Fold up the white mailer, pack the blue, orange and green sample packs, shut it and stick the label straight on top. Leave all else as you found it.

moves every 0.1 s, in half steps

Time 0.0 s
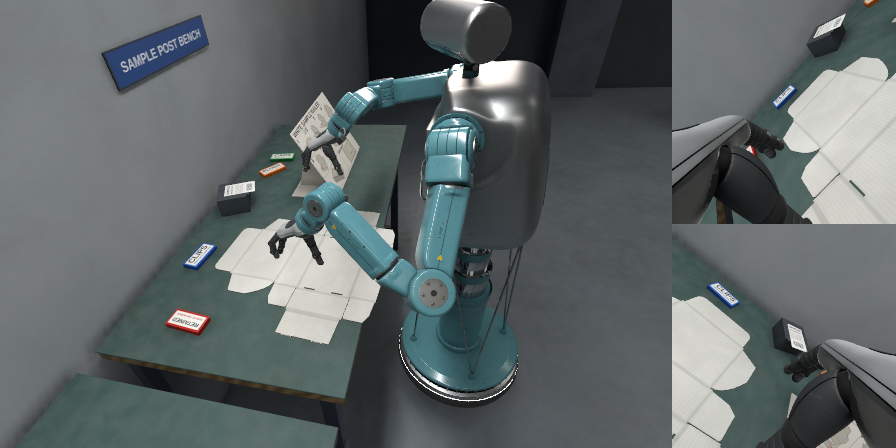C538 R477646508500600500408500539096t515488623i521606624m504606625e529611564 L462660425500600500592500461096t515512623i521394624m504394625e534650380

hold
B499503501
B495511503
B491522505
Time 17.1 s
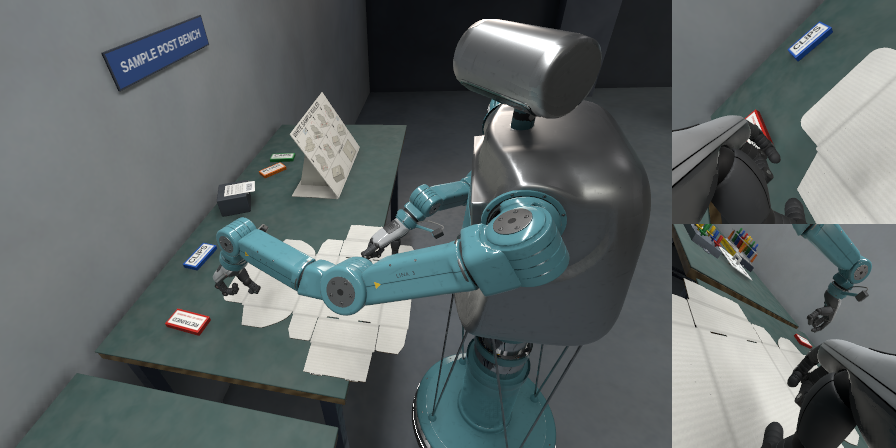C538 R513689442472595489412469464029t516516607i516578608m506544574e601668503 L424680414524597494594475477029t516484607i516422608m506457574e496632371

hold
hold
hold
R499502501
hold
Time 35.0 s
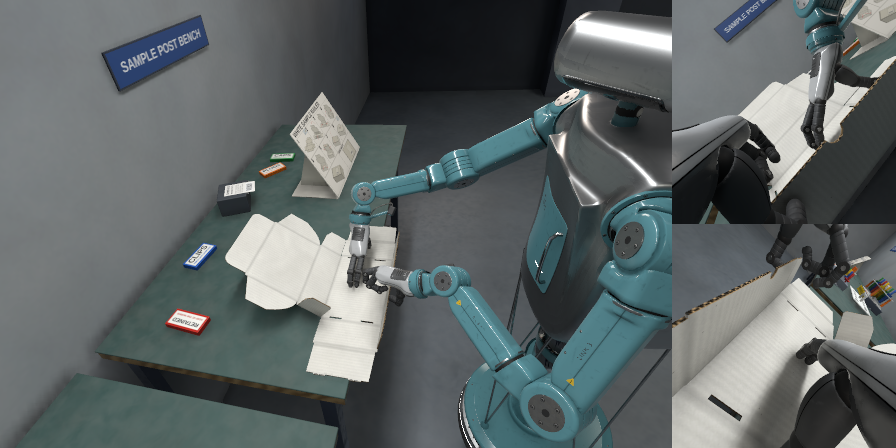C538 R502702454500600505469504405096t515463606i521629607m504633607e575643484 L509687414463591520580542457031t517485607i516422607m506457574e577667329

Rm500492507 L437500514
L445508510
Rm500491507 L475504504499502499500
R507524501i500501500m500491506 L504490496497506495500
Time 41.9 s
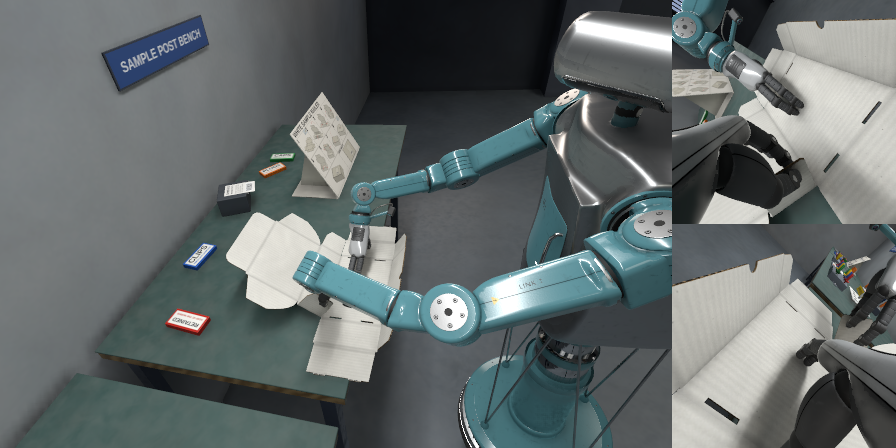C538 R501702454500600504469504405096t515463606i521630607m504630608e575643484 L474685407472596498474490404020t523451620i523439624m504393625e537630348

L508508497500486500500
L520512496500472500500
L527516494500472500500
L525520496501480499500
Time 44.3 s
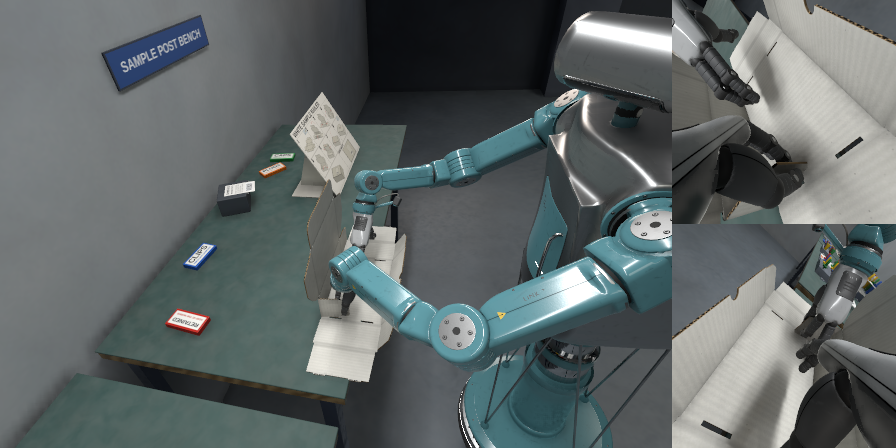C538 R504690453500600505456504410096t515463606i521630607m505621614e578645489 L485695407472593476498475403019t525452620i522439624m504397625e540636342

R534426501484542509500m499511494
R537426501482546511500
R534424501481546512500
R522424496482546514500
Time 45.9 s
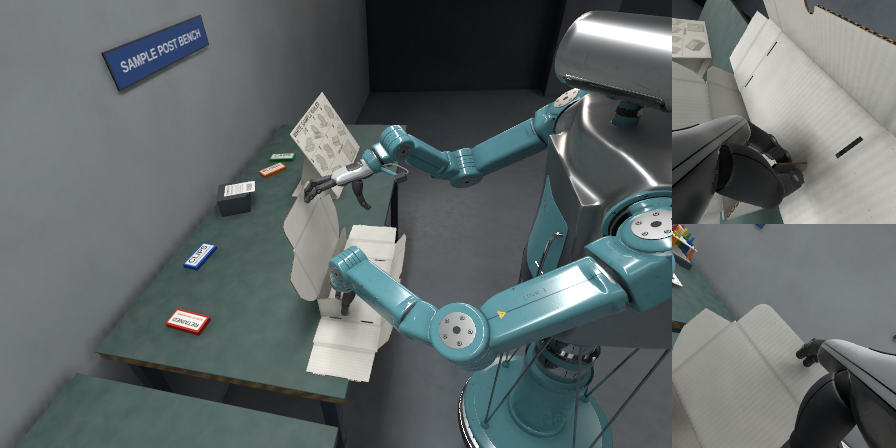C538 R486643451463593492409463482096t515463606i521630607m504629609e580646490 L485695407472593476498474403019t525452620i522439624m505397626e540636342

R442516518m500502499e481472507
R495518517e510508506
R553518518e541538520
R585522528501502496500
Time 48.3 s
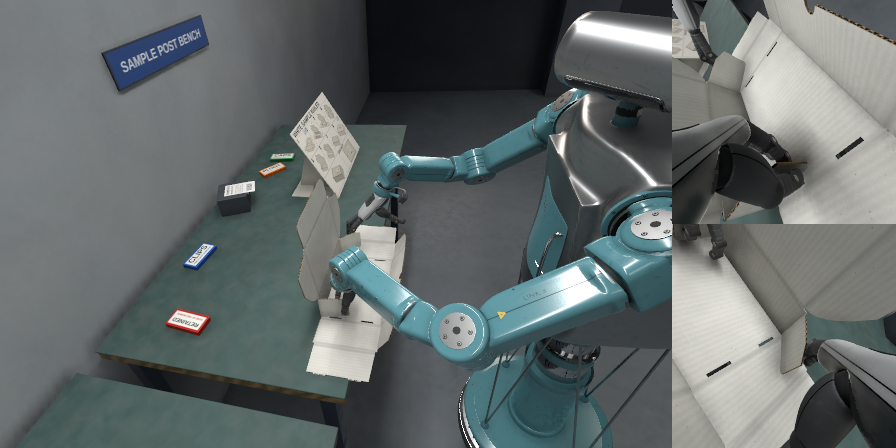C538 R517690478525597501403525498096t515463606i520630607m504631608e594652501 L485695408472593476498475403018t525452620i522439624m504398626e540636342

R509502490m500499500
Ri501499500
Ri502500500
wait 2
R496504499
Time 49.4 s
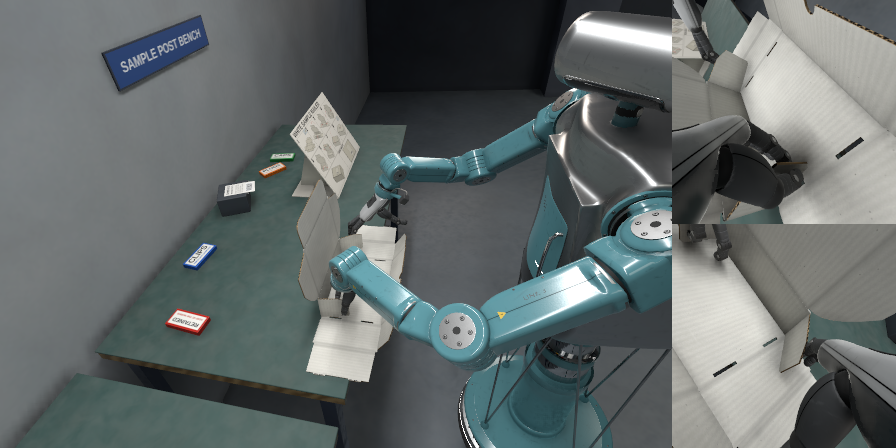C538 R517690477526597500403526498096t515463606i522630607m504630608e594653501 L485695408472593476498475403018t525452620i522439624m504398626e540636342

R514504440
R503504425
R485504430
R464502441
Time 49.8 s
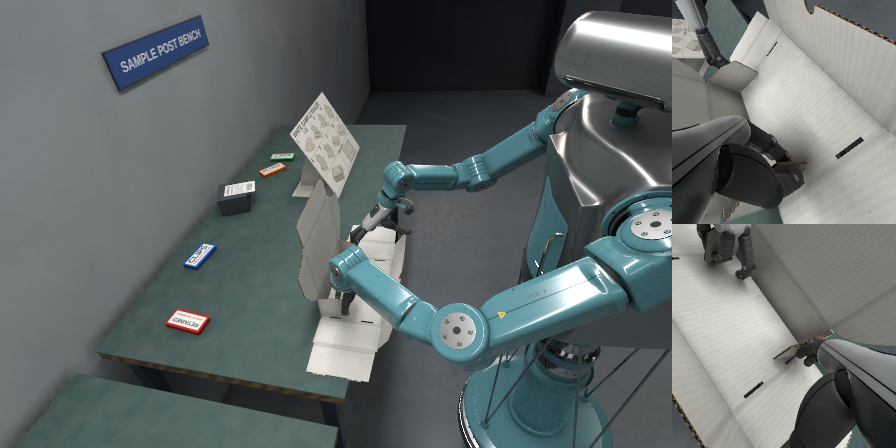C538 R518690464526597500403526498096t515463606i521630607m504630608e592655495 L485695408472593476498475403018t525452620i522439624m504398626e540636342

R452502455
R450500469
R461496481i500501500m501501500
R494482495i499500500
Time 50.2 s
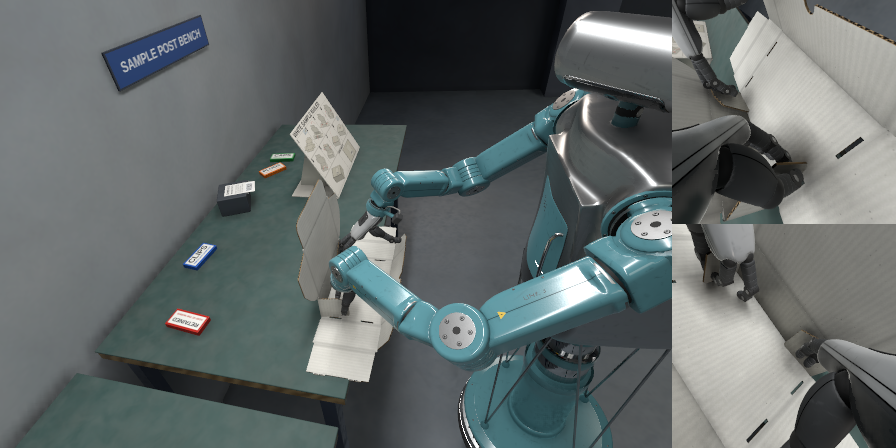C538 R509690456526596500404526498096t515463606i522630607m503628609e584652487 L485695408472593476498474403019t525452620i522439623m504397626e540636342

R527468506500496500500i499500500m501503499
R547456523500484500500m501503499
R552448541500472500500
R557450553500466500500m500500499
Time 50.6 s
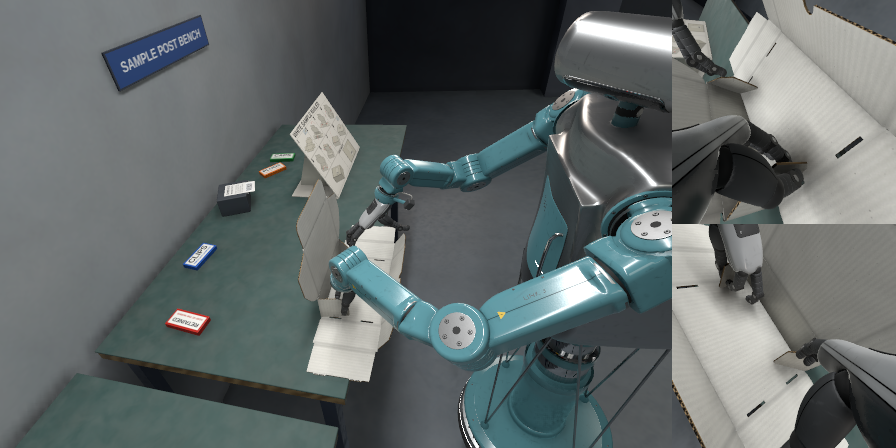C538 R517680460525597503404525488096t515463606i521630607m505631608e588652494 L485695408472593476498474403019t525452620i522439624m504397626e540636342

R561460557500462497500m499499500
R571482558500458497500
R581500559500454497500
R587514559500454497500
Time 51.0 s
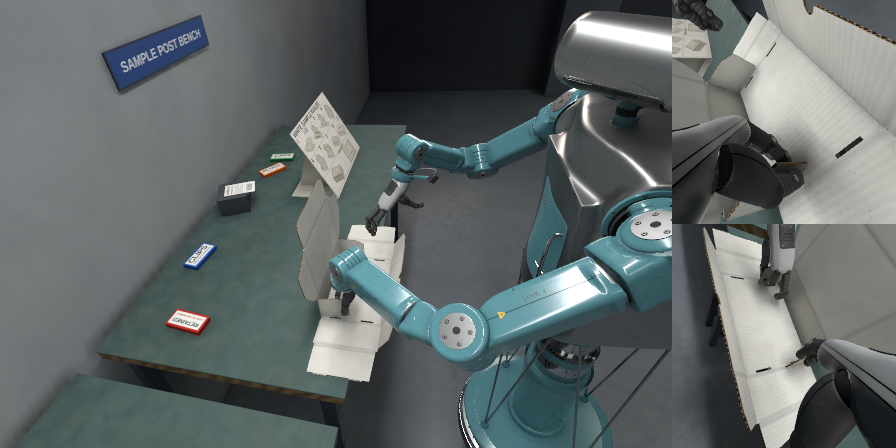C538 R533675472522597510412525460096t515463606i521630607m504630608e600651509 L485695408472593476498475403019t525452620i522439624m504397626e540636342

R590522559500454497500
R588526557500454497500
R582530555501458499500
R557544538501472499500
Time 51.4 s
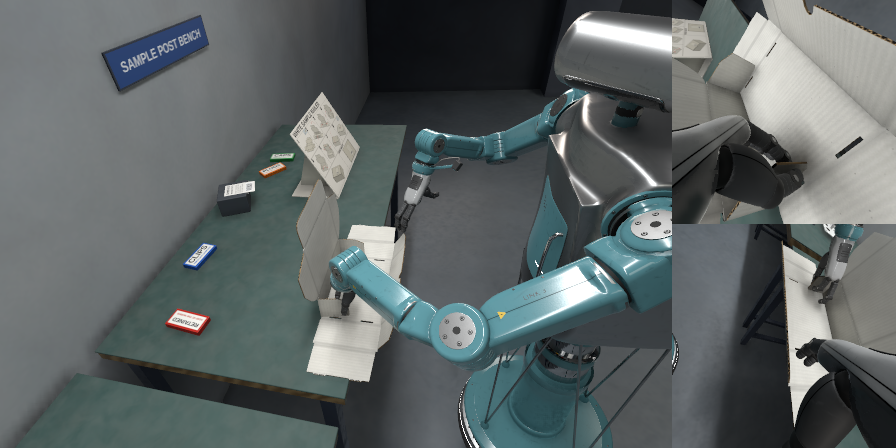C538 R549679483519597517427525436096t515463606i521630607m504630608e619648521 L485695408472593476498475403019t525452620i522439624m504397626e540636342

R527558518500486497500
R489556503500500497500
R461546495501512499500
R438526485500524500500
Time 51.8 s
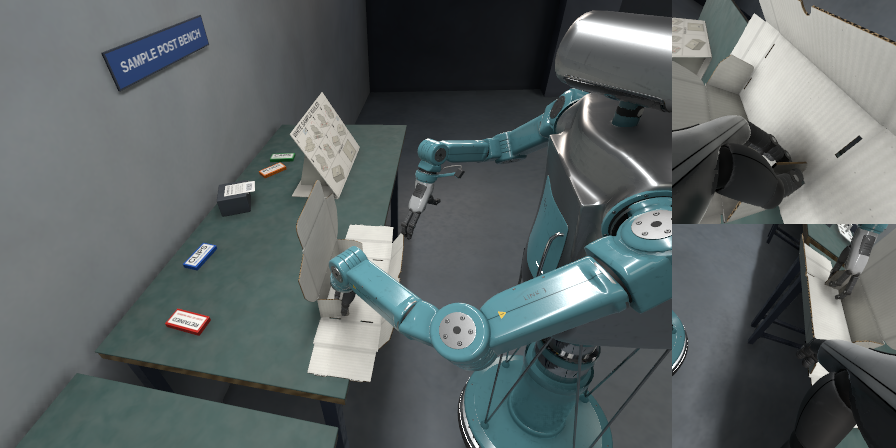C538 R552689487516597517431524432096t515463606i521630607m507625610e623650521 L485695407472593475499474403018t525452620i522439624m503398626e540636342

R428520476501532496500m497507498
R427520462505534488500m496511497
R433496451506534490500m498506498
R456482442504530496500
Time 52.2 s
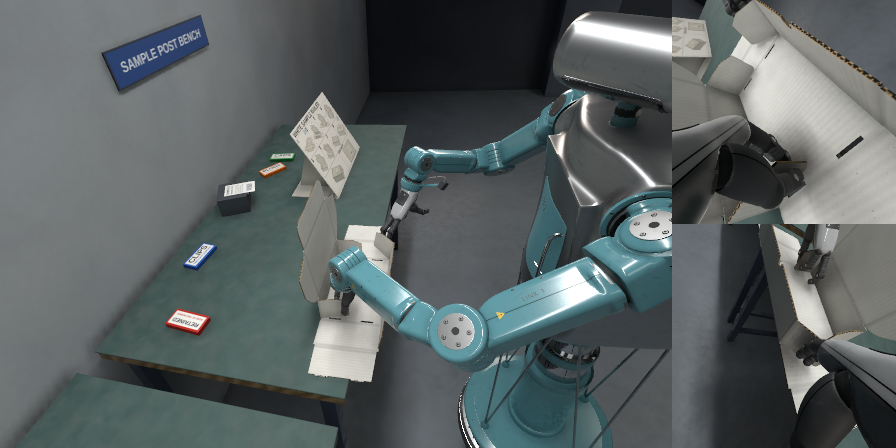C538 R538690479521597512417524449096t515463606i521630607m504631608e611655512 L485695407472593476499474403017t526452620i522439624m503399626e540636342

R472482435503526497500m498502498
R490486430501522499500m500500499
R506488427500520500500m501498501
R519496431500518500500m501497501
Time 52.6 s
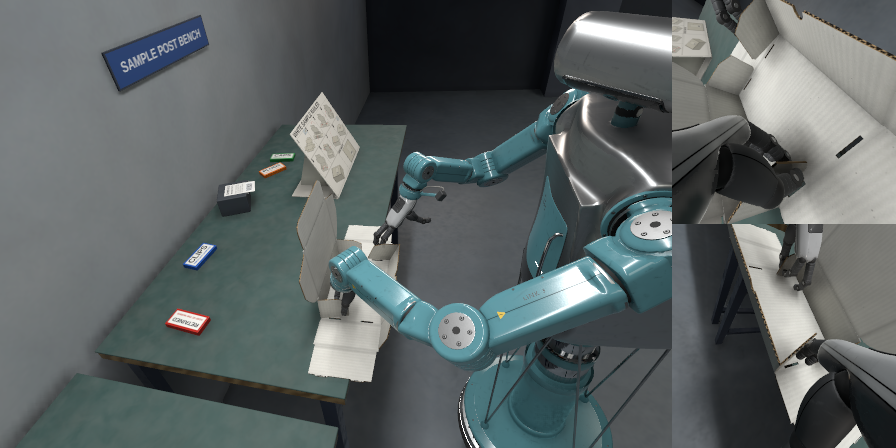C538 R536686465524597509410526465096t515463606i520629608m503633607e604658503 L485695407472593476499474403017t526452620i522439624m503399626e540636342

R522502439500514500500
R516498464500508500500i501501499
R508486491500504500500i502501499
R501468523498498506500
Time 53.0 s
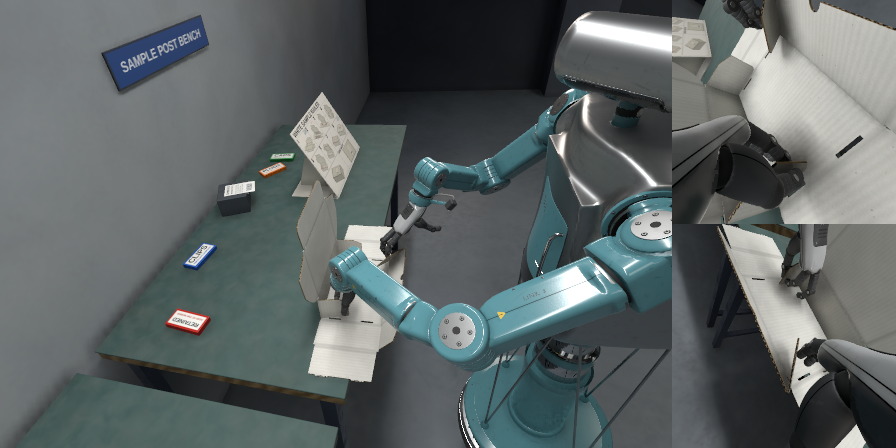C538 R540685456524597508407525472096t515463606i521630606m504630608e604660499 L485695407472593476499474403017t526452620i522439624m503399626e540636342

R496454547494492513500
R498456565490490523500
R503468575489490530500
R518500585489496533500i499500501
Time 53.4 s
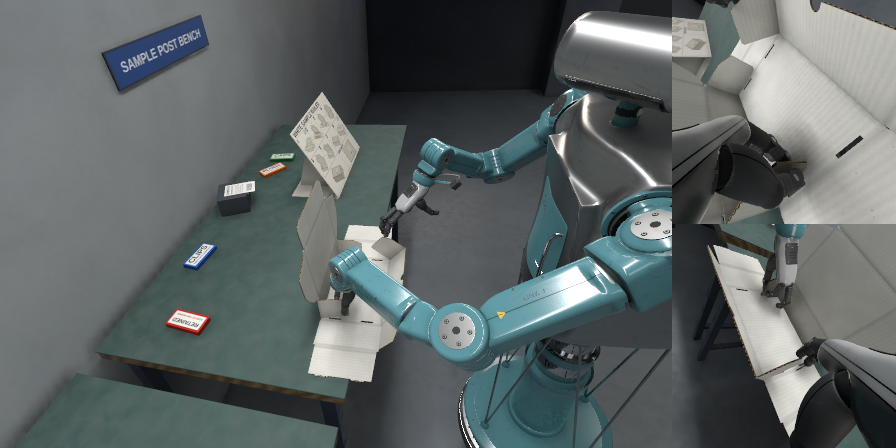C538 R540676469508600502406508466096t515463606i522630606m504630608e614657510 L485695407472593476499474403017t526452620i522439624m503399626e540636342

R531530592489502533500
R539548594488504532500
R536548589489506530500i500499500e640472520
R520530558493504520500
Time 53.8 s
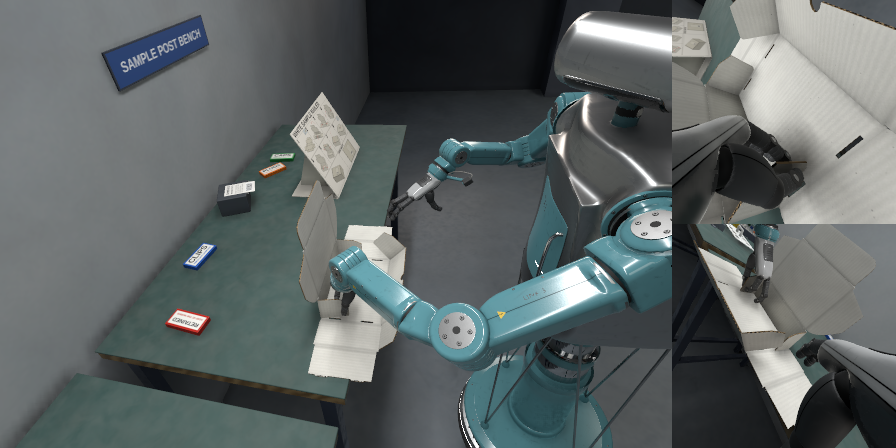C538 R547683487484598494407483468096t515463606i521630607m504630608e644652519 L485695407472593476499474403017t526452620i522439624m503399626e540636342

R505512521498502509500
hold
hold
hold
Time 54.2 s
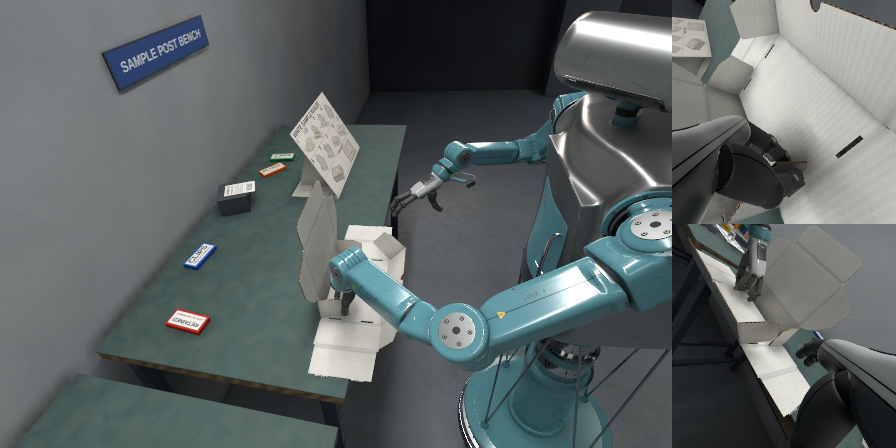C538 R548685490480598493407479469096t515463606i521630607m504630608e648651519 L485695407472593476499474403017t526452620i522439624m503399626e540636342

Rt500502502i499497503m500493504
Rt500509508i497490509m500462507
Rt500516513i495486512m501428490
Rt498521513i495481512m502428466
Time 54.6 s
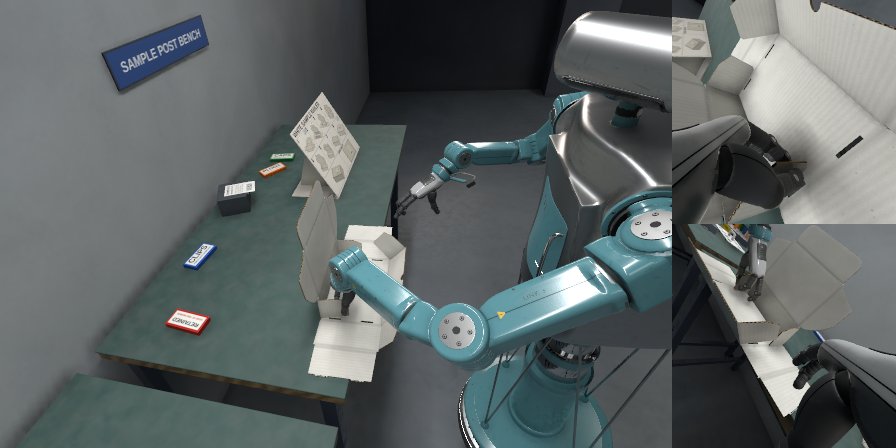C538 R548685490480598493407479469096t515472614i518622615m504588614e648651519 L485695407472593476499474403017t526452620i522439624m503399626e540636342

Rt501516509i497484509m502456461
hold
Rt501504502
hold
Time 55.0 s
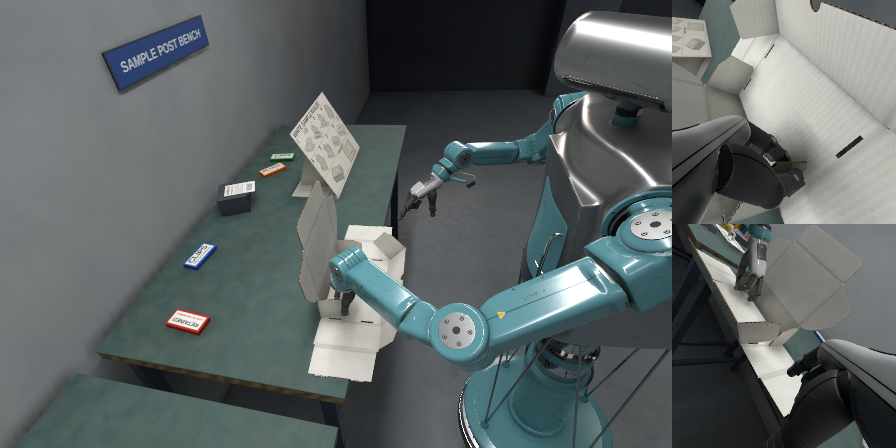C538 R548685490480598493407479469072t516488623i515606624m506544575e648651519 L485695407472593476499474403017t526452620i522439624m503399626e540636342

hold
Re496472526
Re490446547
R496502502e486434552
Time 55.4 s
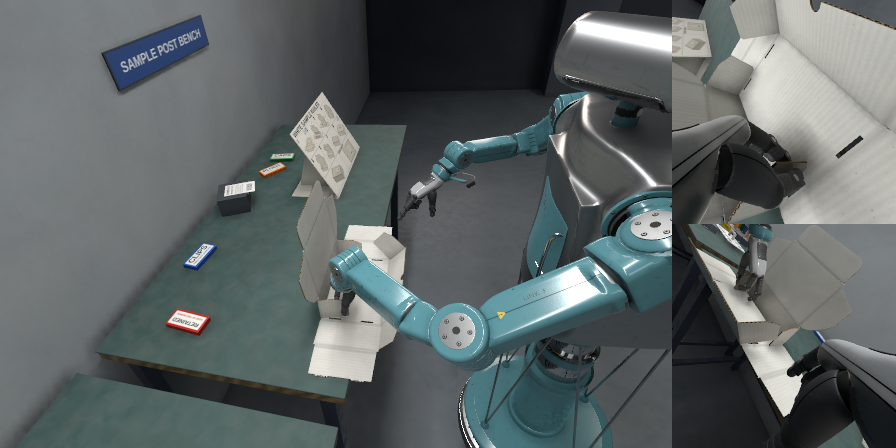C538 R548685490480598493407479469071t515488623i515605624m506544575e647646524 L485695407472593476499474403017t526452620i522439624m503399626e540636342

Re484436545
Re481440539
Re481444534
Re480448528
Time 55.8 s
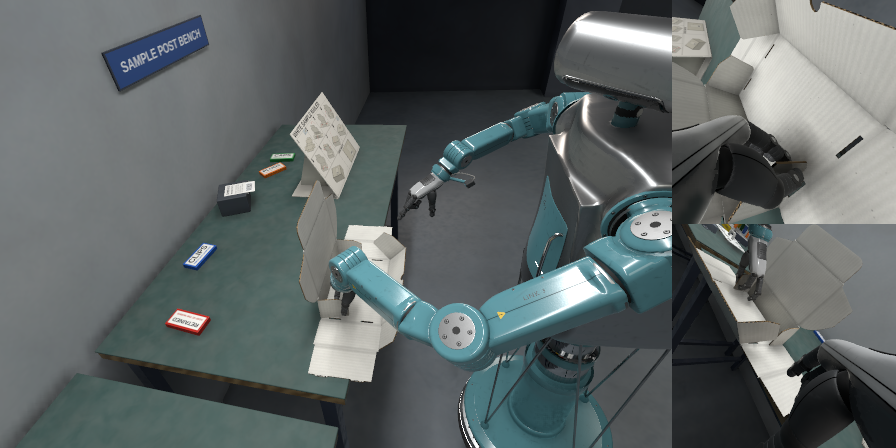C538 R547685490480598493407479469071t515488623i515605624m506544575e644633532 L485695407472593476499474403017t526452620i522439624m503399626e540636342

Re481454521
Re484460518
Re484464515
Re484468512
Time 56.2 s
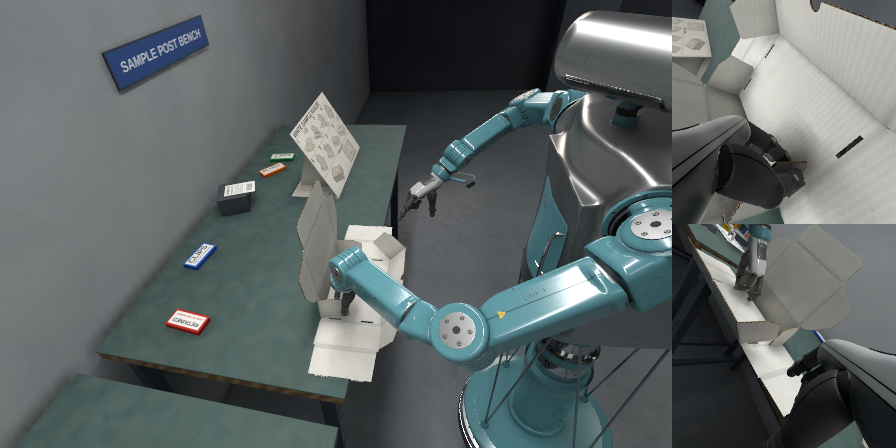C538 R547685490480598493407479469071t515488623i515605624m506544575e640625536 L485695407472593476499474403017t526452620i522439624m503399626e540636342

R497502500e486474509
R499516501500512506500e499496501
R499534501498524514500e514528491
R497544497497532521500e527560476
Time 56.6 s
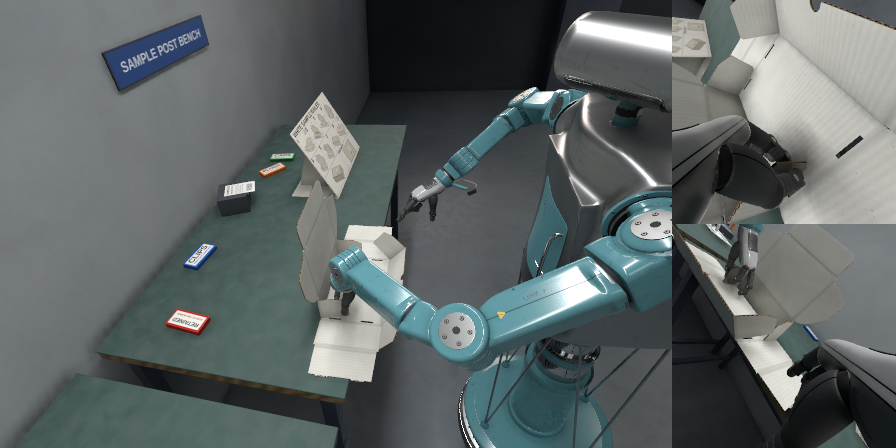C538 R547689490473596495406472480071t515488623i515605624m506544575e639624536 L485695407472593476499474403017t526452620i522439624m503399626e540636342

R497550497496538526500
R497554500497540530500
R496560499500538530500
R494562498500534530500
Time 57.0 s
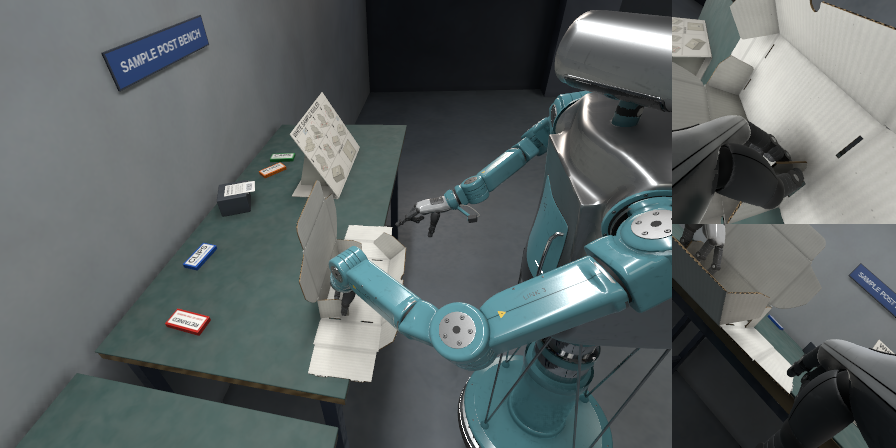C538 R546699490455589502411455503071t515488623i515605624m506544575e649644524 L485695407472593476499474403017t526452620i522439624m503399626e540636342

R493564493503528530500e550604384
R491564489504524528500e538592373
R485560490504520525500
R478552491505516521500
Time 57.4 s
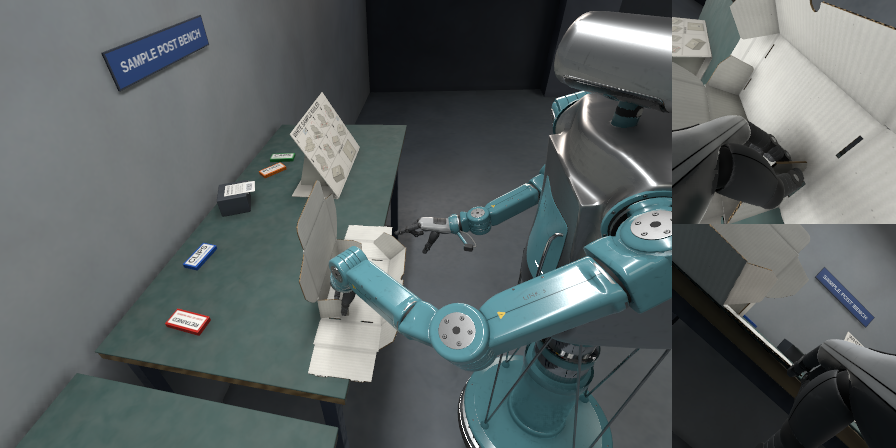C538 R544713488438577514425437518071t515488623i515605624m506544575e657664499 L485695407472593476499474403017t526452620i522439624m503399626e540636342

R464536495504512514500e476542422
R457514497502508510500e467528452
R469490499499506504500e480514477
R483468498496504502500
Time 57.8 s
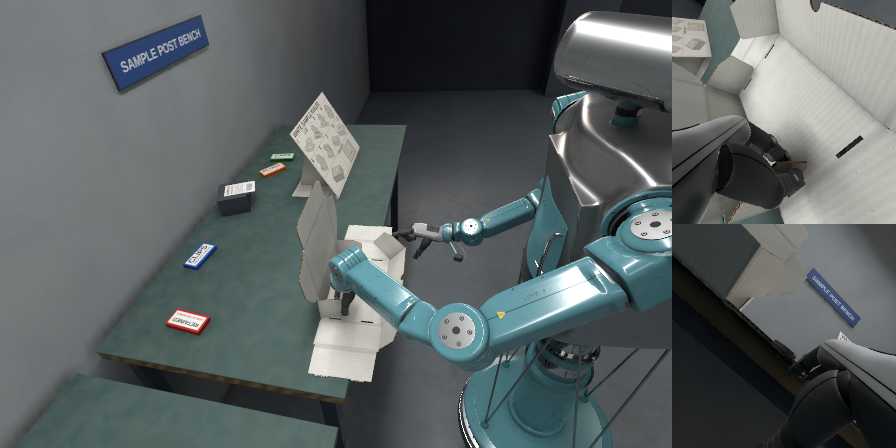C538 R537713488434573518430432522071t515488623i515605624m506544575e652670487 L485695407472593476499474403017t526452620i522439624m503399626e540636342

R491452495493502502500
R490442491490500505500
R484434485488500505500
R477428477485500505500i500503499
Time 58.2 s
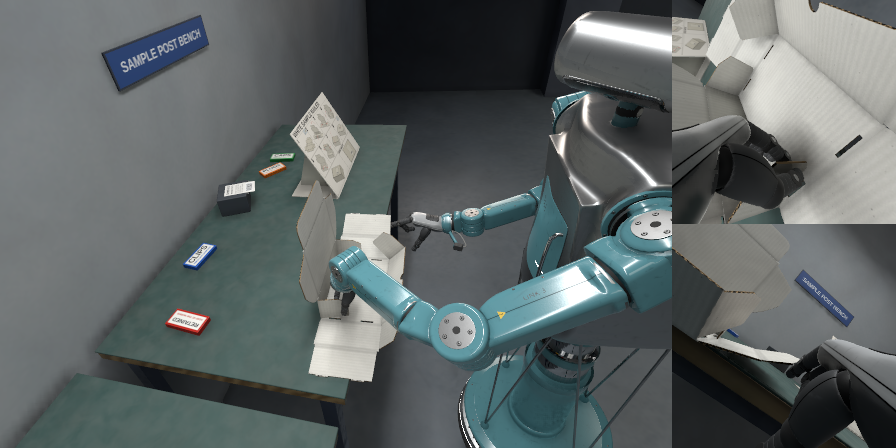C538 R535700485432572512432432528070t515488623i515603624m506544575e654669488 L485695407472593475499474403018t526452620i522439624m503399626e540636342

R474428463483500504500e480498520
R473432452484498499500e470498522
R473440443483492493500i501503499e457496534
R474452436482488484500i501503499
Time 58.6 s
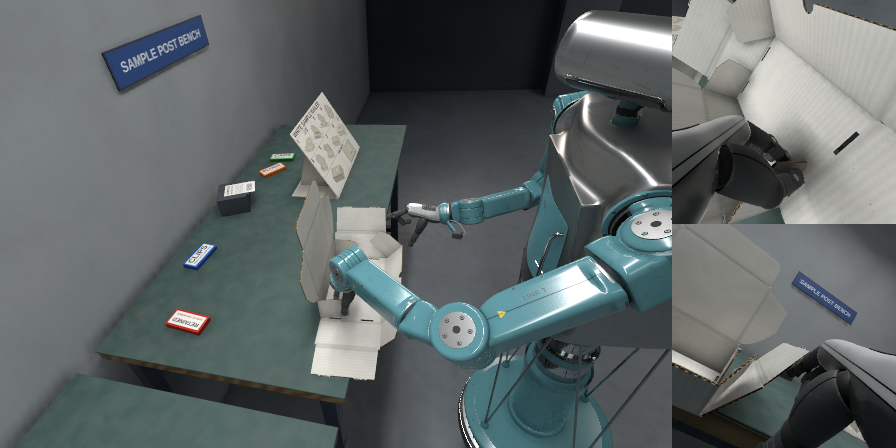C538 R531688476432574503431436534071t515488623i515605624m506544575e648669493 L485695407472593475499474403018t526452620i522439624m502398626e540636342

R476470433483494480500i501503499
R476484433486506482500
R475492441491520489500
R469492456496524496500i501500500
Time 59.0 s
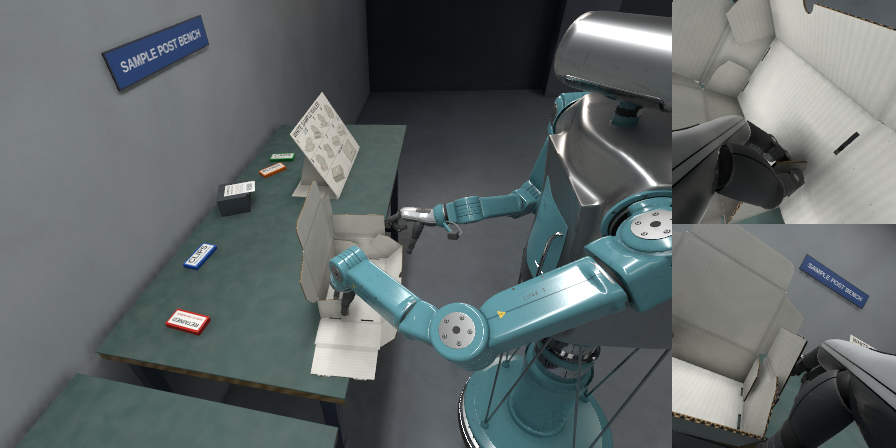C538 R527683462441581497426447543073t515488623i515607623m506544575e637673486 L485695407472593475499474403018t526452620i522439624m502398626e540636342

R460486478499516499500
R454478494503506505500i501500500
R455476503508498521500e476498503
R463482502512494529500
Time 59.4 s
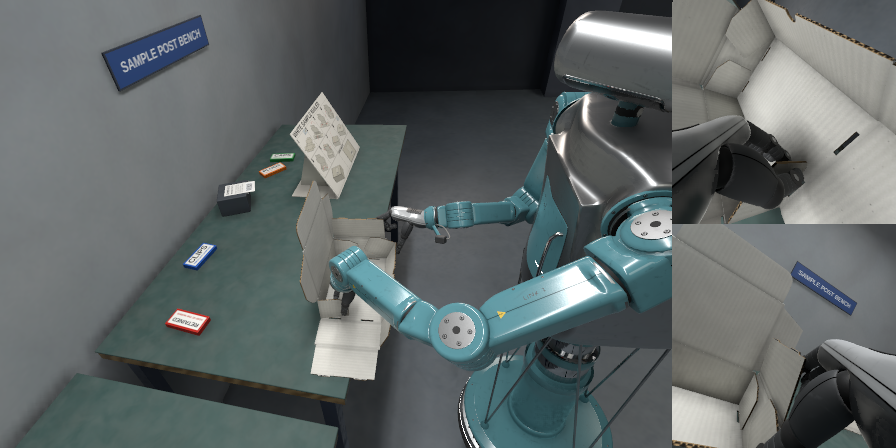C538 R518678460436577503433442547072t515487623i516605624m506544575e629674478 L485695407472593475499474403018t526452620i522439624m502398626e540636342

R479492500510494519500
hold
Ri499502499
hold
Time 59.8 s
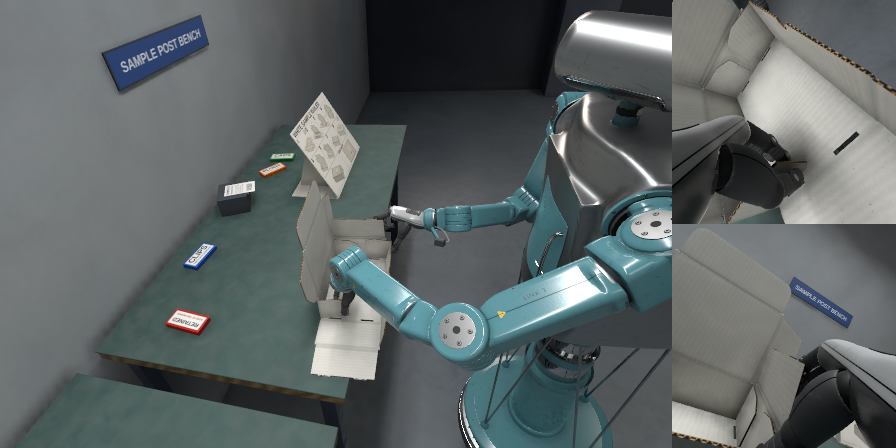C538 R516677460430571504437435542072t515487623i516604624m506544574e630674479 L485695407472593475499474403018t526452620i522439624m502398626e540636342

R493502502500496500500i499501500
R485502505503482503500t501502501
R479502505506470502500
R482502500509462502500t500503501i500501500
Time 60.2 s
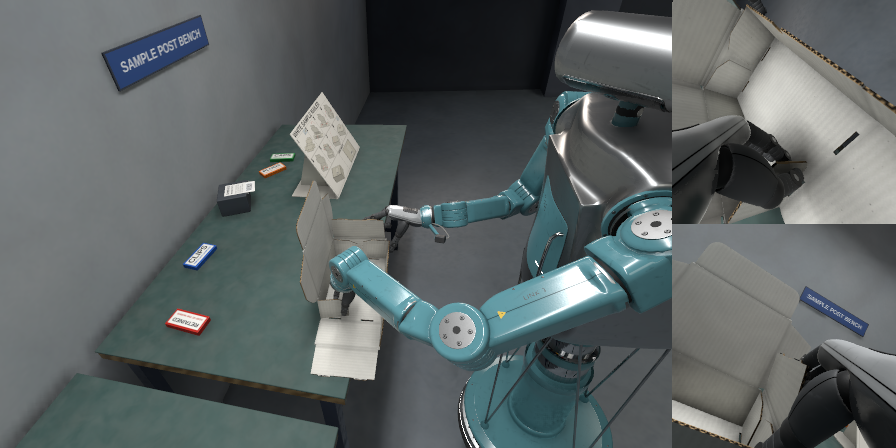C538 R513677460429570495432433531074t517486622i515605624m506544574e629672486 L485695407472593475499474403018t526452620i522439624m502398626e540636342

R485500487511460497500t499504501m501500500
R483504480515462486500
R479506476517472475500i501501500
R477512472516486466500m499500500e419460537
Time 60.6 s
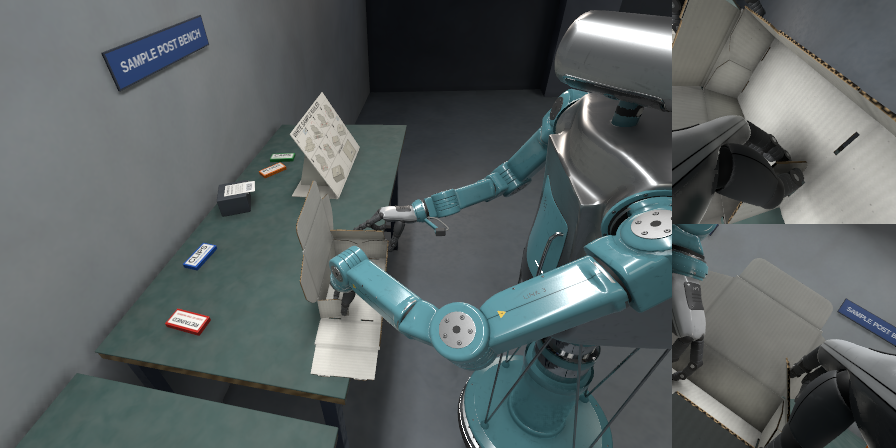C538 R511677456437577487422438509074t515486622i514605624m507544574e620665501 L485695407472593475499474403018t526452620i522439624m502398626e540636342

R475516467516498461500t500505502i502501500m499500500
R476518470516504455500t501506502
R477520477517504454500
R479522484516502452500t502506502
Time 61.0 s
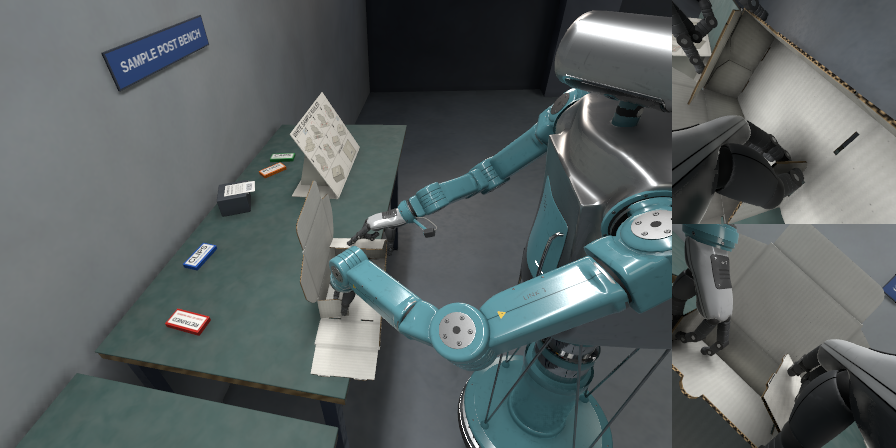C538 R508681451466594499406466504073t514487623i515607623m506544574e603660499 L485695407472593475499474403018t526452620i522439624m502398626e540636342

R482524490516500452500
R486524495517504454500t502505502
R492524500519508455500t502504501
R495524506522508458500t502503501i500499500
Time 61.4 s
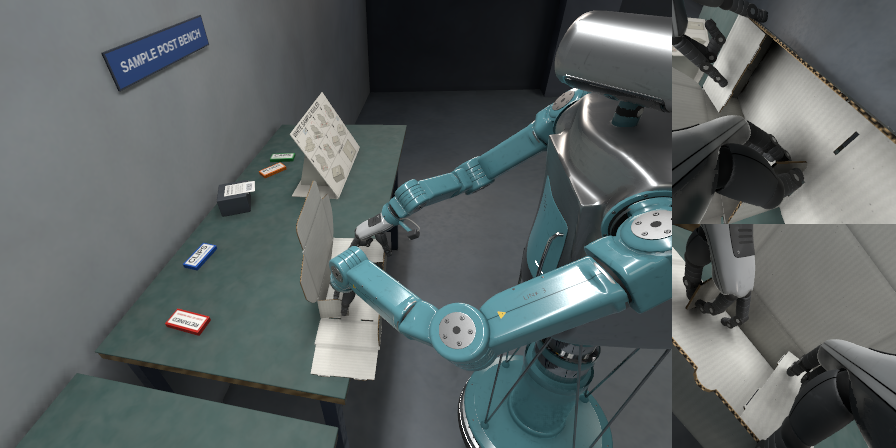C538 R507685450493599510400492504071t515489623i516606624m506544574e589654492 L485695407472593475499474403018t526452620i522439624m502398626e540636342

R498524511526504459500
R501526517530500460500
R504526520530498463500t500503501 L501530487
R507526519526500467500i499496502 L501532484
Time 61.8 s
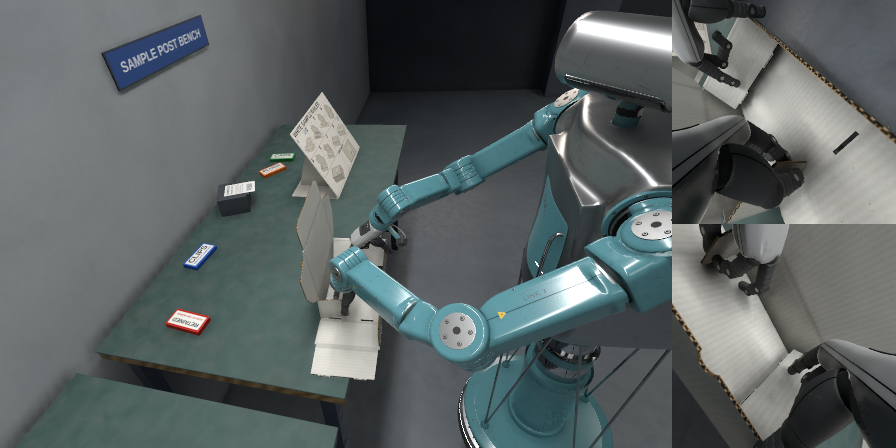C538 R508688454521592532402520507073t518488623i516609623m506544574e579648484 L485695407472593476499474403018t526452620i522439624m502398626e540636342

R509522516521506473500t498502501i499495502 L500534479
R507516517520512480500 L499536477
R501510517516516488500t498503501i499495502 L499538477
R500506518511520497500t498503501
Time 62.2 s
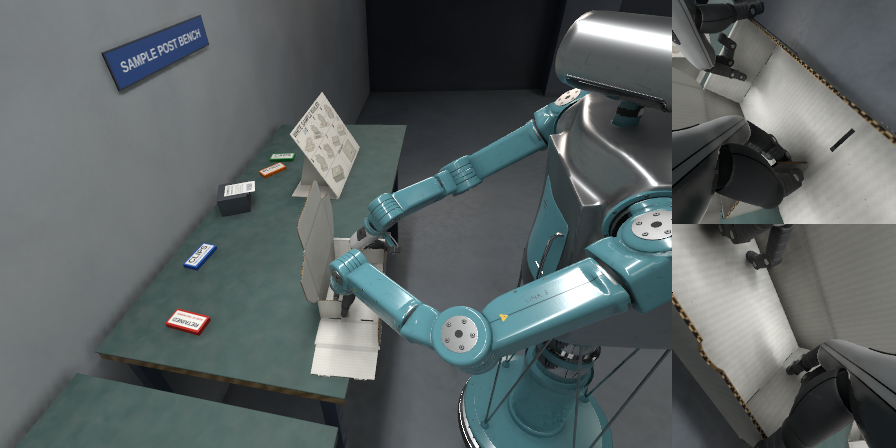C538 R510690456533586540406529516072t516488623i518607623m506544574e574644477 L485696406471593477499475403020t526452620i523439624m501394625e540637341

R501504523507526504500i497495501
R502504528504530504500t499502500i496495501
R502504531504528501500t500501500i493494501
R503506530506520500500i490495501
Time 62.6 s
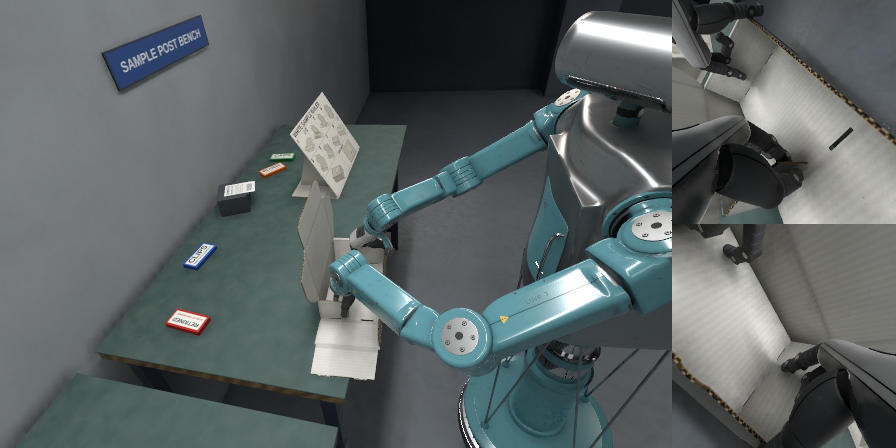C538 R510689456534587536407525528069t514490623i527605624m506544574e574644476 L485696406472593477499476403021t526452620i523439624m501393625e541637340

Ri486496501
R504508522505512497500t501499500i485496500
Ri484495500
Ri485494501
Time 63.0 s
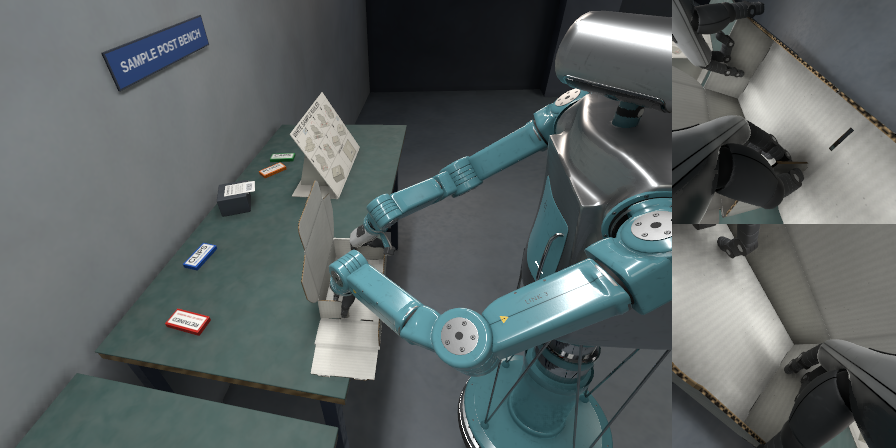C538 R510689458535587536408525531072t515488623i519605624m506544574e574645476 L485696406472593477499476403020t526452620i523439624m501394625e541637340

Rt501500500i487494501
Ri488495500
R501506514503502497500i487495500 L499534489
R502508507496490496500t501501500i487495500e504500517 L501530496
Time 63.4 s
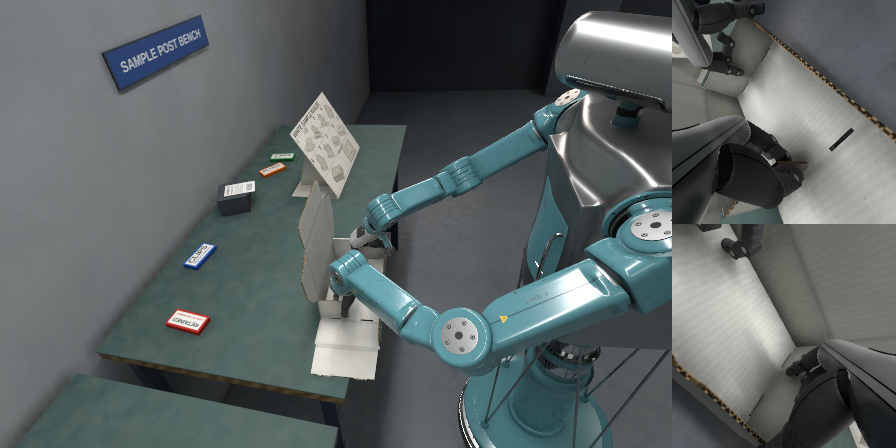C538 R510690457535587536407526527072t515488623i516605624m506544574e574645476 L485696406472593477499476403020t526452620i523439624m501394625e541637340

R500506503490486502500i487494499e510506528 L501528499
R498496506485490514500 L501528496
R496486510483498522500i493498499
R495482509479502527500t499500500i493502498 L501528490
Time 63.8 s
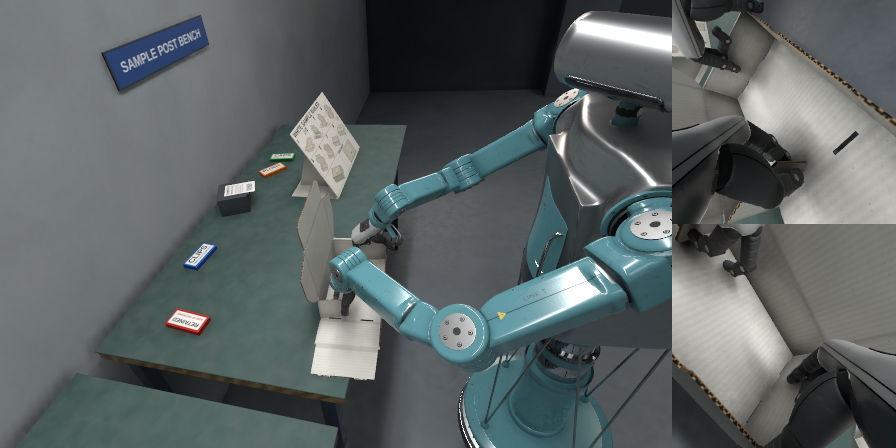C538 R509688458522594528403518517068t516488623i511598625m506543574e578647484 L485695407472593476499475403018t526452620i522439624m502398626e540636342

R495486512476506524500i494505497
R498490514471510517500i495506497
R498498514472512510500t499501500i495506497
R499506516480512504500i496507497
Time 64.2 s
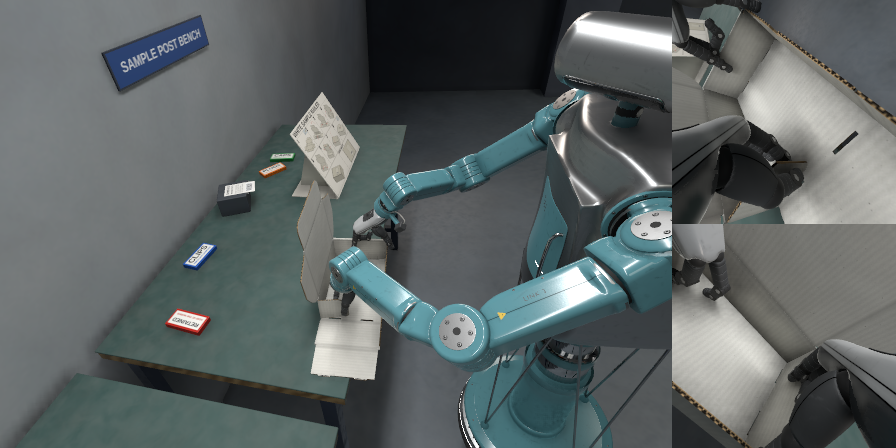C538 R509686458512599508402510520070t515488623i511601625m506544574e585651491 L485695407472593476499474403018t526452620i522439624m502397626e540636342

R501514514490510502500i497507497
R504522514497506500500t500502500i498507497
R506526511499504499500t501503500i499507497
R508526509499504499500t501504501i499505498
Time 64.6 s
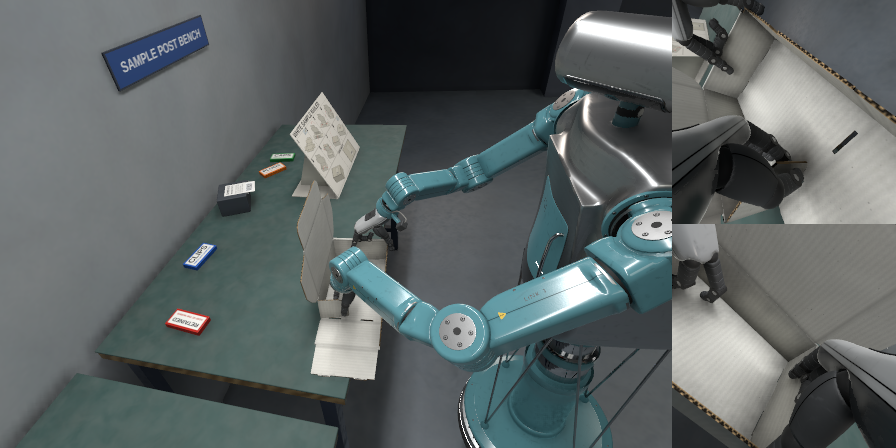C538 R509687458509599504403508521070t515490622i512605623m506544574e588653492 L485695407472593476499474403019t526452620i522439624m502397626e540636342

R509530508498504496500t501504501
Ri500505498
Ri501503499m501499499
hold
Ri501500500
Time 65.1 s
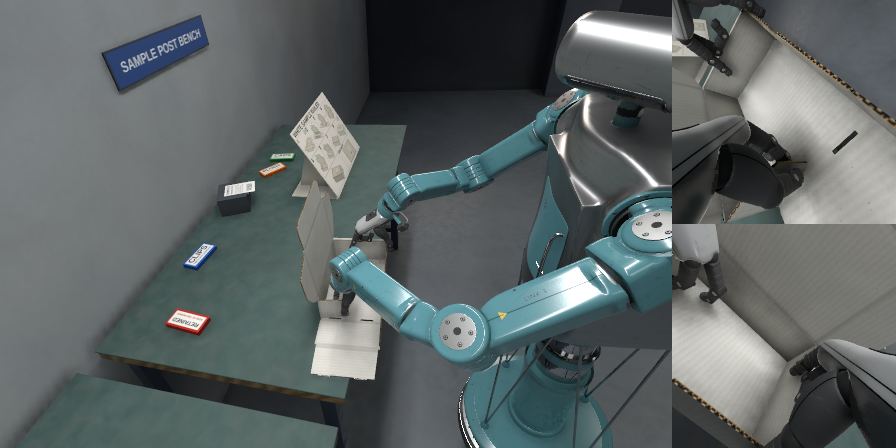C538 R510688458507600504402506521069t516493623i513610622m506544575e588653492 L485695407472593476499474403019t526452620i522439624m502397626e540636342

Ri502498501
Ri502497501m501499498
R508526509497502492500i501497501 L501526490t501484490i499514495m502497500
R505514510490498494500 L501520490t500495498i499504499m501499500
R502500507484494497500 L501514490t500501500i500500501m500501500
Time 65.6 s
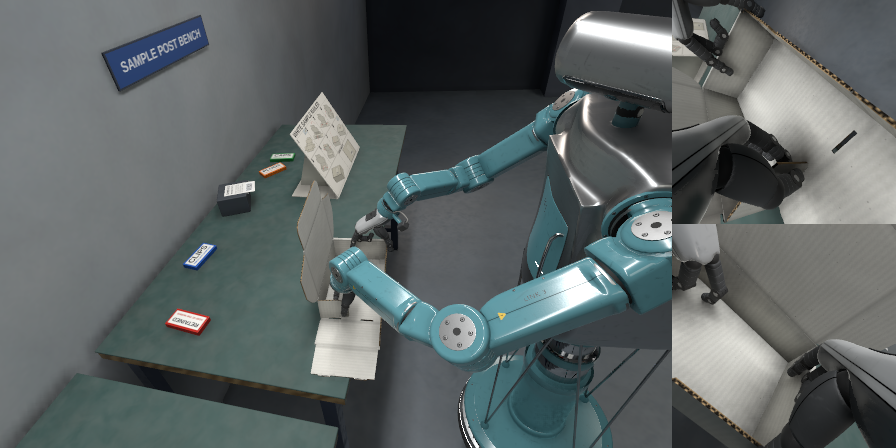C538 R510687458508600502402507519067t516493623i515606623m506544575e589654493 L485695407472593475499474403020t526453620i523439624m501396625e540636342

R500480503487490496500 L501508493t500500501i500499501m500501501
R498460496493482499500 L501502493t500500501i500498501
R495454485500474500500t499496500 L500500494t500500501i500498501
R493462481507466501500t499495500m499500501 L501494496t496521505i500483503m503540491
